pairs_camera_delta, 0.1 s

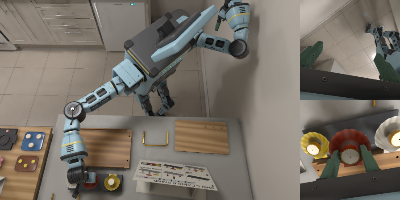R -332 440 1149, 2 45 89, -100 0 3, 43. L 475 -496 1367, 1 45 89, -73 62 -30, 110. Base. Camera 1378, -2 -45 -89

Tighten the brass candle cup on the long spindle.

R: position x=-1 y=-1 z=+0 rotation rx=-0.6 ry=-12.2 rz=-24.1 | L: position x=+0 y=+0 z=+0 | base forward=+0 left=+0 turn_left=+0.0
